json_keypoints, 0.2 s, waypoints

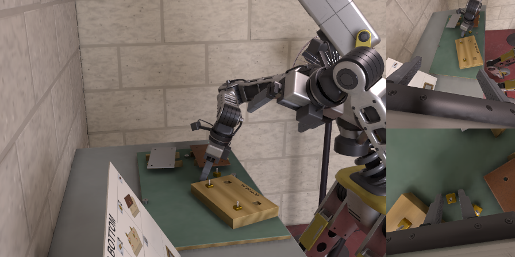R 409 -194 34, 33 -14 -93, -40 -92 0, 30. L 371 248 345, 26 -79 -56, -91 0 -41, 110. Base. Camera 718 1004 585, -21 -93 -31, -97 23 -2
{"right": {"points": [369.6, -177.2, 146.2, 418.9, -171.2, 34.1, 398.9, -217.3, 34.1]}, "left": {"points": [340.4, 343.0, 411.7, 312.0, 248.1, 317.8, 430.3, 248.4, 371.8]}, "base": [0.0, 0.0, 0.000]}

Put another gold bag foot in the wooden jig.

{"right": {"points": [369.6, -177.3, 146.5, 413.0, -185.0, 34.4, 404.9, -203.6, 34.4]}}
